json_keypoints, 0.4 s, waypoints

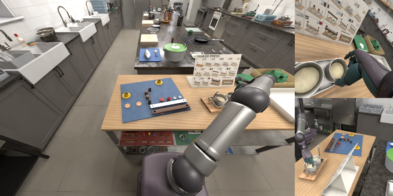R 559 -540 961, 0 0 -100, 87 -50 0, 54, tips 15 0 125, 15 94 126, 6 44 74, -10 41 66, -21 39 59. Base. Head 0 48. Camera 21 151 1511, 67 0 -74, 0 -100 0
{"arm": {"points": [558.3, -540.0, 1080.8, 526.6, -521.3, 960.8, 590.6, -558.0, 960.8], "thumb": [14.6, -0.1, 124.7], "index": [15.0, 93.7, 125.7], "middle": [6.2, 43.6, 74.1], "ring": [-10.2, 40.6, 65.5], "little": [-21.5, 39.4, 59.2]}, "base": [0.0, 0.0, 0.000], "head": [-0.002, 0.836]}

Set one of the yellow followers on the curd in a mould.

{"arm": {"points": [558.3, -540.1, 1082.7, 525.6, -520.7, 962.7, 591.7, -558.7, 962.7], "thumb": [14.6, -2.1, 124.7], "index": [16.0, 95.7, 125.7], "middle": [6.2, 43.6, 78.1], "ring": [-10.2, 41.1, 65.0], "little": [-21.2, 39.3, 59.1]}, "base": [0.0, 0.2, 0.000]}
